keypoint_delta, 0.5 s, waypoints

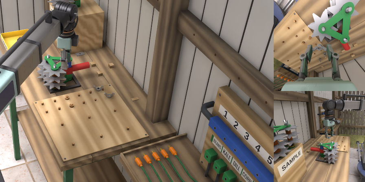R -184 1063 1505, 0 100 -1, 11 0 99, 42. Base. Camera 1184, 6 62 79, 100 -10 0

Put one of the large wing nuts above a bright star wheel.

R452494519525500515474499484 B500500500
